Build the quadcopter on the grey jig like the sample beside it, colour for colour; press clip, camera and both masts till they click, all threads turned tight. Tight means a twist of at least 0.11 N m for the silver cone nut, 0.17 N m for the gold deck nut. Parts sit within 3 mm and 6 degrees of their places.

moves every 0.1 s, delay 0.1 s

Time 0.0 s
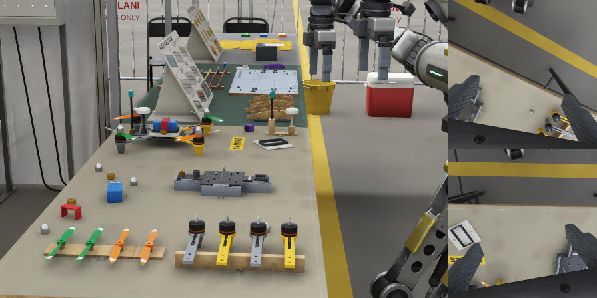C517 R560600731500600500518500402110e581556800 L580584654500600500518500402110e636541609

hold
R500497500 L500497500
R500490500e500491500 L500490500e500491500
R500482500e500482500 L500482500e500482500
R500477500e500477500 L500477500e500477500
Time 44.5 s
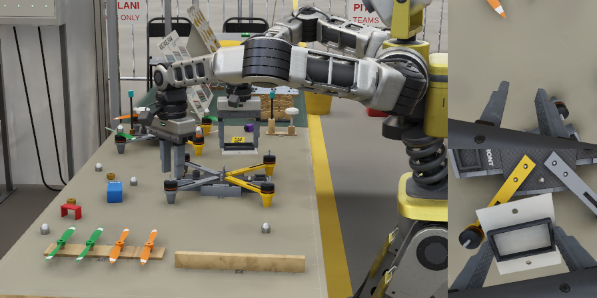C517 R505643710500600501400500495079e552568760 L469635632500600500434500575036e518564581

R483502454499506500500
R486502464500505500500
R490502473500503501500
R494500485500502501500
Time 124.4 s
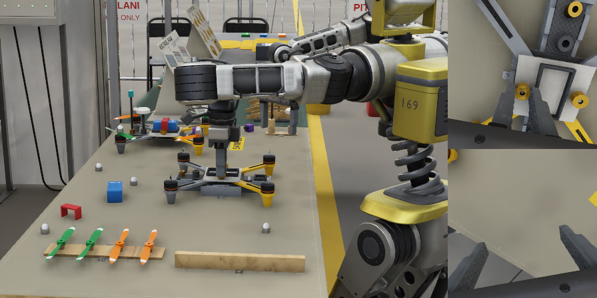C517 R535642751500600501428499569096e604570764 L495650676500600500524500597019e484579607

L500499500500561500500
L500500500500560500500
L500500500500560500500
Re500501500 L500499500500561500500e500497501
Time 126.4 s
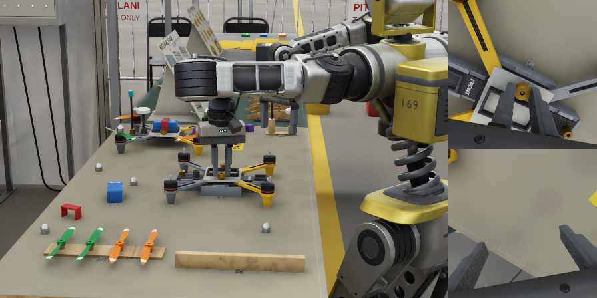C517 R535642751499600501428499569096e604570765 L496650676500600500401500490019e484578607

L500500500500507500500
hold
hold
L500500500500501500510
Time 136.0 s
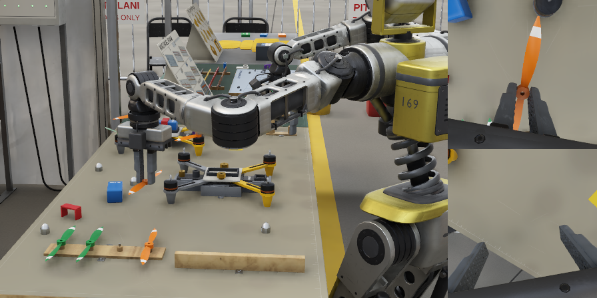C517 R535642751499600501428499569096e604570765 L455641637500600499593500463017e501592582

L512498562501510500500
L512499562501511500500
L512499563501511500500
L511499563501511500500e478473553
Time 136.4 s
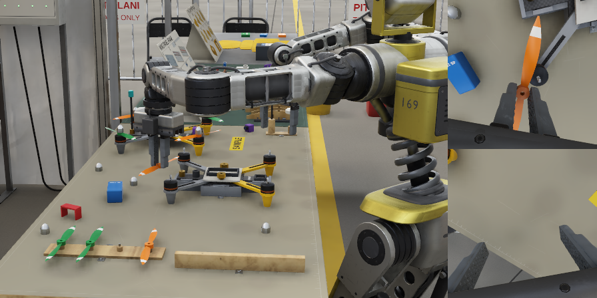C517 R535642751500600501428499569096e604570765 L460640663500600499586500449017e489581598

L511499563501511500500
L511498562501511500500
L512499562501511500500
L511499558501510500500
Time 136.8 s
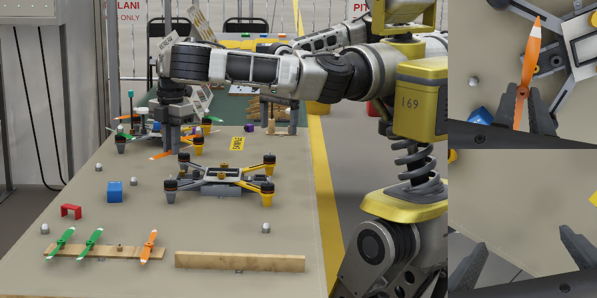C517 R535642751500600501428499569096e604570765 L465640690500600499577499436017e480571622

L510499552501509500500
L508499541500507500500
L506499531500505500500e504497531
L503499517501503500500e503497516
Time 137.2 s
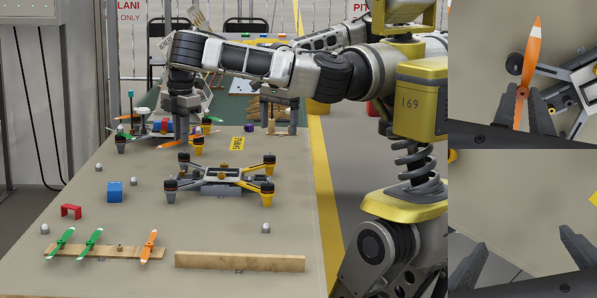C517 R535642751500600501428499569096e604570765 L469639712500600499567499426017e480569643

hold
hold
hold
L499504500
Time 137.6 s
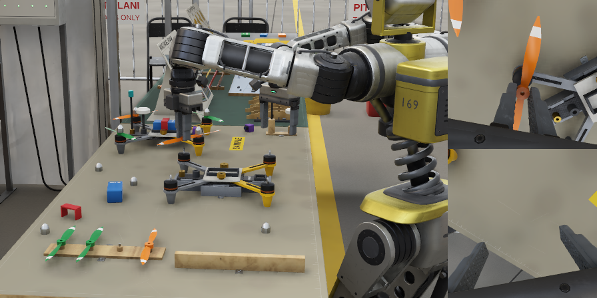C517 R535642751500600501428499569096e604570765 L470639717500600500565500424017e481568647

L499509500499500501500
L500511499
L500511499
L500511500
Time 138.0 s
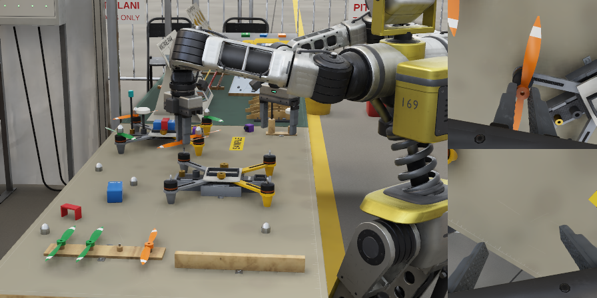C517 R535642751499600501428499569096e604570765 L470643717499600499565500424017e481569648

L500510500
L500508500
L500508499
hold
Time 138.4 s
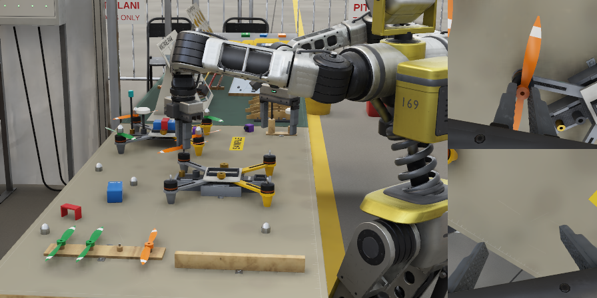C517 R535642751499600501428499569096e604570765 L470645717499600500565500424017e480570649

hold
L499511499
L499515499
L499518499
L499518499
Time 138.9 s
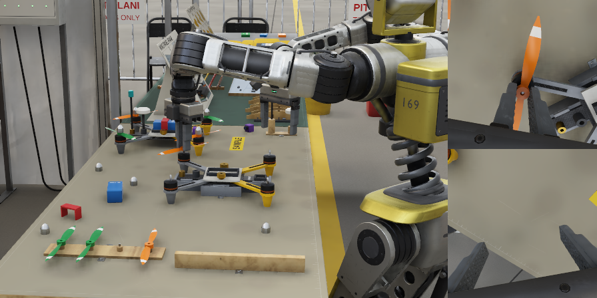C517 R535642751499600501428499569096e604570765 L470647717499600500565500424017e480571649

L499516499
L499516499
hold
hold
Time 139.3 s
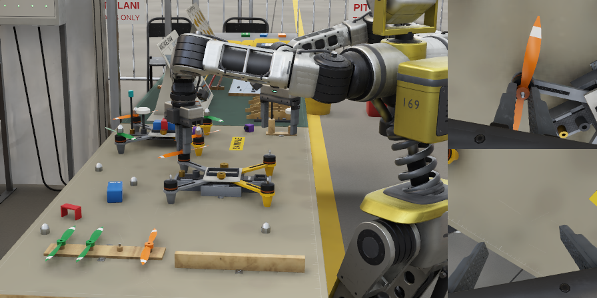C517 R535642751499600501428499569096e604570765 L470648717499600500565501424017e480572649

L499512499
L499508499
L499504499
L499501499499500500513
hold
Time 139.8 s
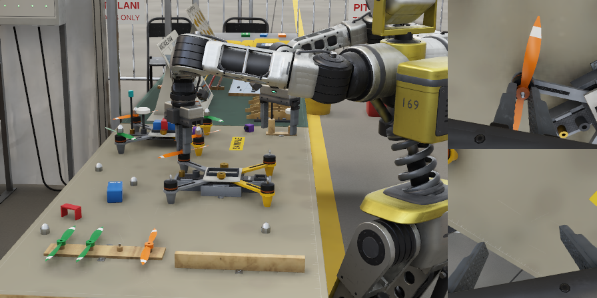C517 R535642751499600501428499569096e604571765 L470648717499600500565500424017e480572649

L500500500
hold
hold
L500500500
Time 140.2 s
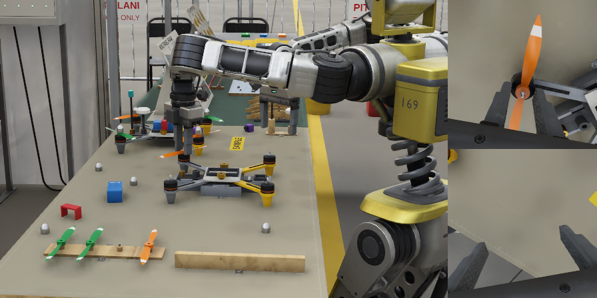C517 R535642751499600501428499569096e604570765 L470648717499600499565500424030e480572649

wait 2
L498488495500496500500
L495478488500490500500
L487481472500475500500e498489473
L481492456499461500500
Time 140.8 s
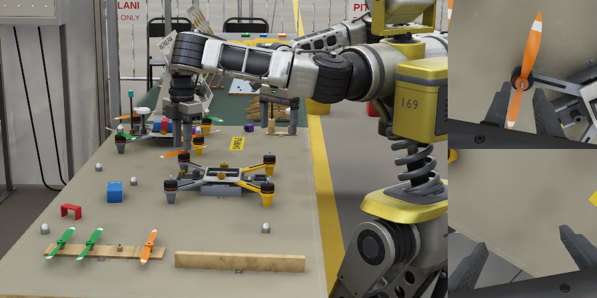C517 R535642751499600501428499569096e604570765 L468642713499600499573500432030e480569643

L477499447498453501500
L476502444498450501500e500511452
L476503443498449502500
L475504442498449502500
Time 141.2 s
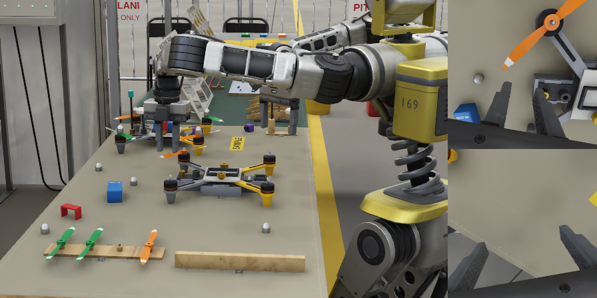C517 R535642751499600501428499569096e604570765 L460642693500600497599500486030e480570628

L475504443498449503500
L475504444498449503500
L476503444498449503500
L475503443498449504500
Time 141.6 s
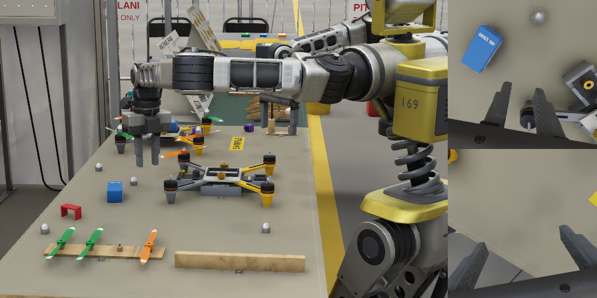C517 R535642751499600501428499569096e604570765 L448644666500600494576504565030e485577606

L475504443498450505500
L475504443498450505500
L475503444498449505500
L476503444498449505500
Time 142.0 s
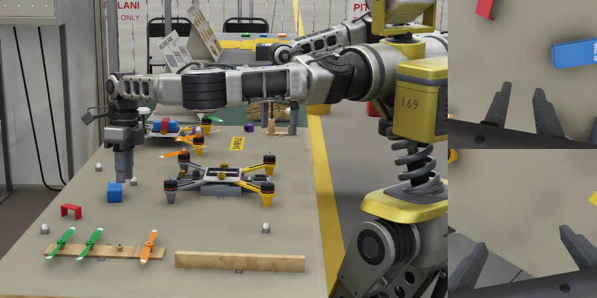C517 R535642751499600501428499569096e604570765 L437645641499600491510509599030e490582595

L476503444498450505500
L475503443498450506500
L475503443498450507500
L476504444498450507500
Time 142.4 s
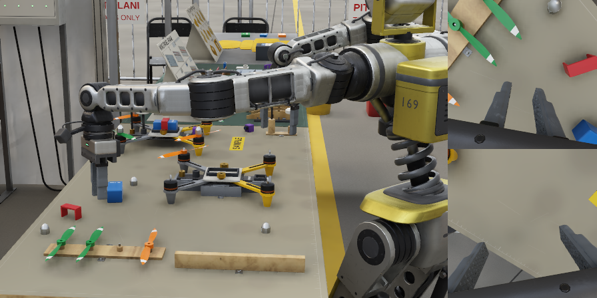C517 R535642751499600501428499569096e604570765 L428646620499599488446510584030e492584592

L477503449498453507500
L479502455498459507500
L483502464499467505500
L487502473499476504500
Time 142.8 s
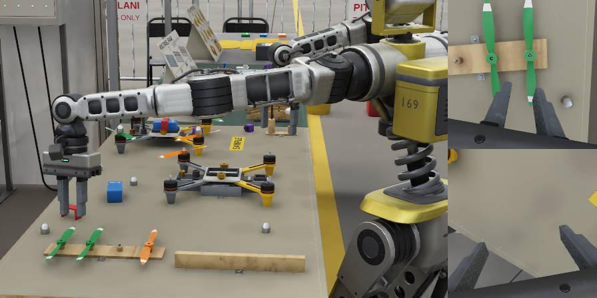C517 R535642751499600501428499569096e604570765 L419647597499599485405504530030e490583595

L492501485499487503500
hold
hold
hold
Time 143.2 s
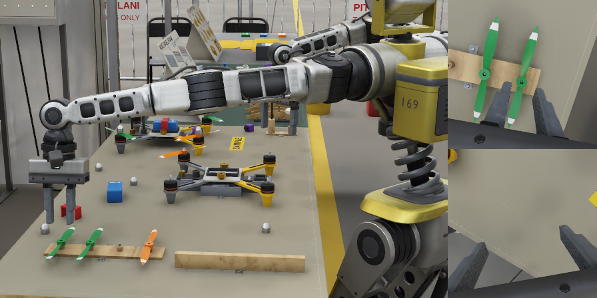C517 R535642751499600501428499569096e604570765 L416648589499599484400500507030e488582599

L500500500500500500500
L500501500
L500508499
L500515498
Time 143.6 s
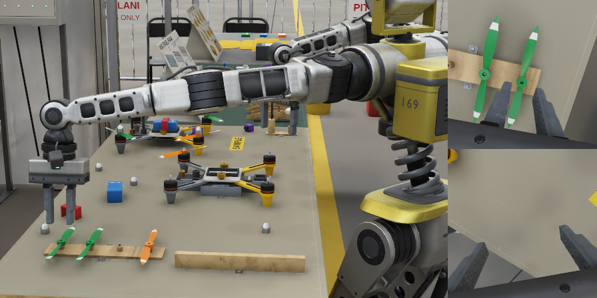C517 R535642751499600501428499569096e604570765 L416648589499599484400500507030e488582599

L500519497
L499518497
L499515498
L500512498
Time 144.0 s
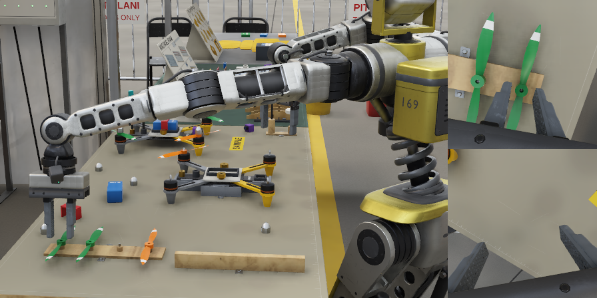C517 R535642751499600501428499569096e604570765 L415656588499599484400500507030e486584602

hold
L500502499
hold
L500500500500500500470
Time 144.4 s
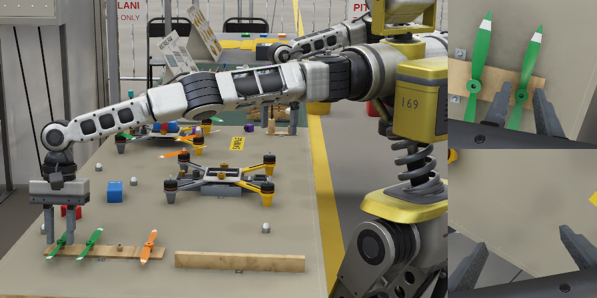C517 R535642751499600501428499569096e604570765 L415658588499599484400500507030e485585604

hold
hold
hold
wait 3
L500491500
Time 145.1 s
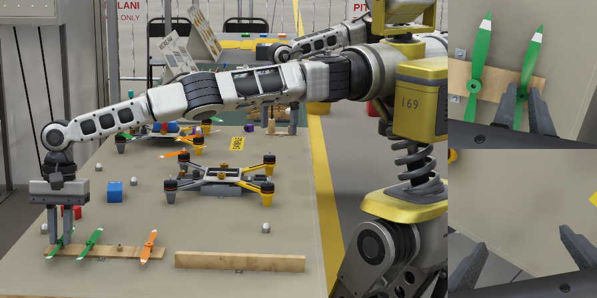C517 R535642751500600501428499569096e604570765 L415658588499599484400500507017e486585604

L502482501500501499500
L509477509501505499500
L517477519501510499500
L525483529502515499500
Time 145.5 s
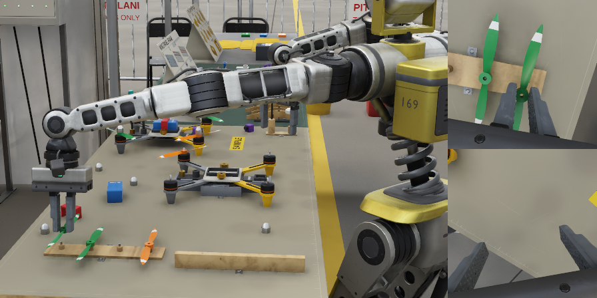C517 R535642751500600501428499569096e604570765 L419650592499599485401501514017e491583594

L532490535502519498500
L538493541502523497500
L542494546502525497500
L545494549502527497500e516508485
